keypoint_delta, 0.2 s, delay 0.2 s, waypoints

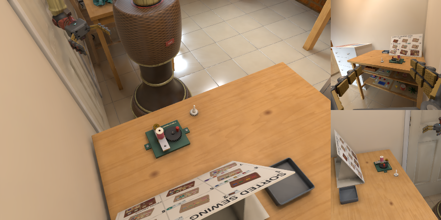R -340 519 788, 76 7 -65, -65 4 -76, 132. Camera 714, -7 79 60, 100 9 0

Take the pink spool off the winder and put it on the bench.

R510500480492501491508499509
